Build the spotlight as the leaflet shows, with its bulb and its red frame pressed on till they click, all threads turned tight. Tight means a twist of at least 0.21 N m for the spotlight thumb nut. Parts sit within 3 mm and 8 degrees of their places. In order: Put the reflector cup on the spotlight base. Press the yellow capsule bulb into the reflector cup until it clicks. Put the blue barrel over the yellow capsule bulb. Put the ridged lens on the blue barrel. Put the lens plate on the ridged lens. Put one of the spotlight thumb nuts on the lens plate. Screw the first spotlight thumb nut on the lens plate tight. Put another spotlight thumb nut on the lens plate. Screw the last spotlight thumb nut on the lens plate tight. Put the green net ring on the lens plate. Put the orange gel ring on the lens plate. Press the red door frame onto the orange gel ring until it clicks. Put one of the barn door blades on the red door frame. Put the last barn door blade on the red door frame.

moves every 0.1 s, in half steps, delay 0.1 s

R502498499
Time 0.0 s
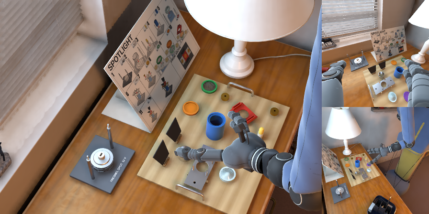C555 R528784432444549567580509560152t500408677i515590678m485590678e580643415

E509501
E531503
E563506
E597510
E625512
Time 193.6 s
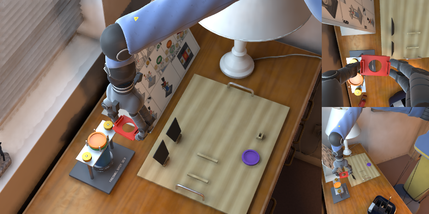C555 R469815462501600498584498446072t500452676i515546678m485546678e569685486

R398480474502488501500
R422506477502490501500
R458524487
R488526497
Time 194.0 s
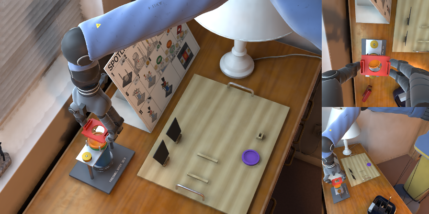C555 R449812458501600497589498454072t500452676i515546678m485546678e550684473

R504516501
hold
hold
hold
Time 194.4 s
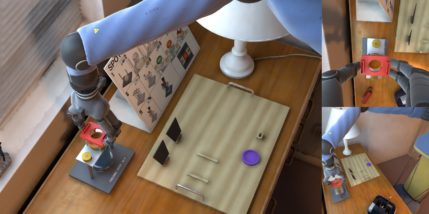C555 R449816458501600498589498454072t500452676i515546678m485546678e548687472

R501504496
R501512496
R499514497
R499512497
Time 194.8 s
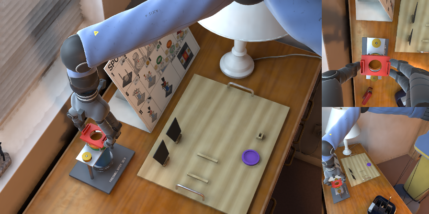C555 R448817457501600498589498454072t500452676i515546678m485546678e548688472

R502510497
R502510497
hold
hold
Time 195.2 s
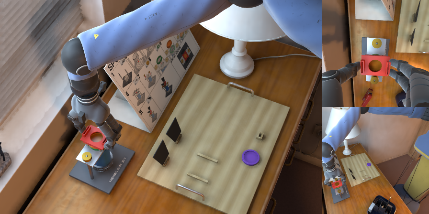C555 R448820457501600498589498454072t500452676i515546678m485546678e548690471

hold
R502502497t500518497i500486498m500486498
R502508497t500528494i500478496m500478496
R502512497t500530494i500477496m500476496
R502518497t500530493i500476495
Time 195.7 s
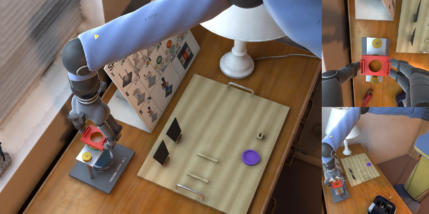C555 R448820457500600498589499454071t500453676i515546678m485546678e548690471

R502522497i500476496
R502524497t500530493
R502518497
R502514497
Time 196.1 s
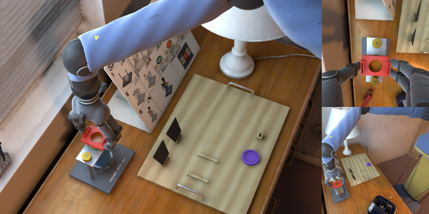C555 R448821457500600498589499454070t500454676i515546677m485546678e547691471

R502506497
R502500497e495498497
R502496497
R502490497
